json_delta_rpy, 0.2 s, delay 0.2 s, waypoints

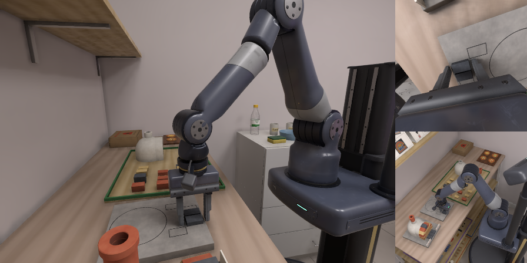R 491 75 32, 0 0 -100, 100 -5 0, 52. Base. Camera 592 465 335, -27 -94 -22, -96 28 -1

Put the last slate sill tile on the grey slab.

{"arm": {"position": {"x": -5.6, "y": -19.2, "z": 10.0}, "rotation": {"roll": 0.0, "pitch": 0.0, "yaw": -0.1}}, "base": {"forward": 0.0, "left": 0.3, "turn_left": 0.0}}
